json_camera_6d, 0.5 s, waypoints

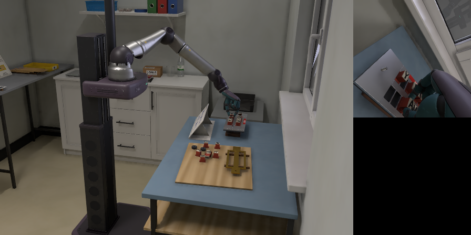R 310 -20 2029, -9 100 1, 97 9 -20, 6, tips 15 32 124, 15 62 124, 7 44 63, -10 42 56, -22 41 51. Base. Camera 750, 1 -94 -34
{"arm": {"position": [0.310, -0.020, 2.029], "rotation": [0.204, 0.009, 0.979, 0.975, 0.089, -0.204], "gripper": 0.006, "thumb": [0.015, 0.032, 0.124], "index": [0.015, 0.062, 0.124], "middle": [0.007, 0.044, 0.063], "ring": [-0.010, 0.042, 0.056], "little": [-0.022, 0.041, 0.051]}, "base": [0.000, 0.000, 0.000]}

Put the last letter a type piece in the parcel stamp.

{"arm": {"position": [0.310, -0.017, 2.030], "rotation": [0.204, 0.008, 0.979, 0.975, 0.089, -0.204], "gripper": 0.010, "thumb": [0.015, 0.028, 0.124], "index": [0.015, 0.065, 0.124], "middle": [0.007, 0.045, 0.063], "ring": [-0.010, 0.041, 0.056], "little": [-0.021, 0.041, 0.051]}, "base": [0.000, 0.000, 0.000]}
